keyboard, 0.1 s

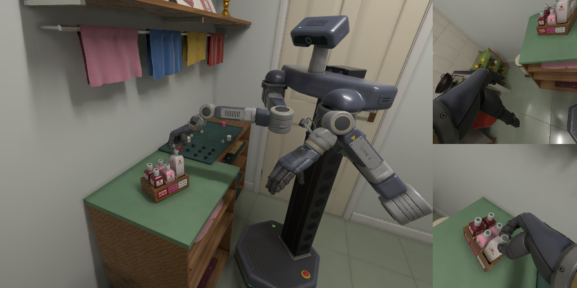R -164 480 863, -14 97 -22, -96 -8 26, 15, tips 15 30 124, 23 59 126, 7 61 125, -10 42 56, -22 42 51. L 238 414 558, 0 100 0, 96 0 28, 96, tips 15 12 123, 21 -106 124, 4 -106 125, -13 -107 122, -28 -104 102. Base. Camera 678, 2 45 89, 100 -4 0

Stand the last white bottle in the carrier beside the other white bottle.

R> d1 f5 x15
